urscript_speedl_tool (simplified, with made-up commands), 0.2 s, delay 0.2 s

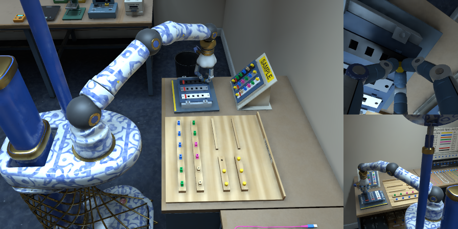R 157 898 1134, 1 100 0, 100 -1 2, 6, tips 0 -12 146, 9 5 146, -10 5 146. Base. Camera 962, -1 71 70, 100 1 0

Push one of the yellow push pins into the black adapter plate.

speedl(in_tool([-0.001, -0.002, 0.002, 0.00, 0.00, 0.00]), a=5)
rq_move(255)
set_thumb([0.000, 0.000, 0.000])
set_index([0.000, 0.000, 0.000])
set_middle([0.000, 0.000, 0.000])
set_base([0.000, 0.000, 0.00])
